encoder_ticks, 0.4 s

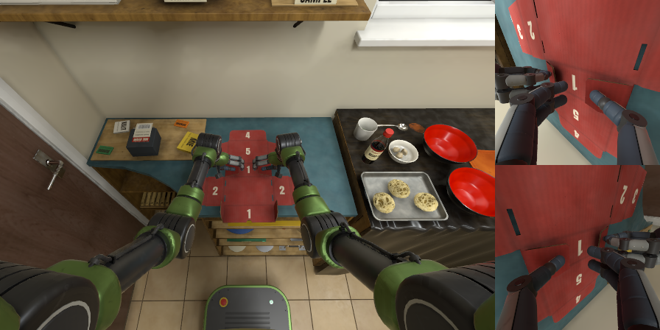R joints -9 24 62 -2 -76 -82, 639 -54 51, 13 64 -76, -12 77 63, 33, tips 0 -27 146, 12 23 147, -12 23 147. L joints -10 24 62 -2 -76 -80, 638 45 51, 14 -64 -76, 10 77 -63, 33, tips 0 27 147, 12 -22 146, -12 -22 146. Torso joints 773. Base. Head 0 57. Camera 104 0 905, 54 0 -84, 0 -100 0
1951,2318,2757,2029,1184,1120,33,0,-27,146,12,23,147,-12,23,147,1938,2319,2755,2025,1180,1143,33,0,27,147,12,-22,146,-12,-22,146,773,0,0,2048,2047,2700

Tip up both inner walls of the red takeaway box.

2043,2226,3005,2048,1029,1024,30,0,-25,146,12,23,146,-12,23,146,2028,2222,3012,2043,1024,1048,31,0,25,146,12,-23,146,-12,-23,146,773,0,0,2048,2047,2700
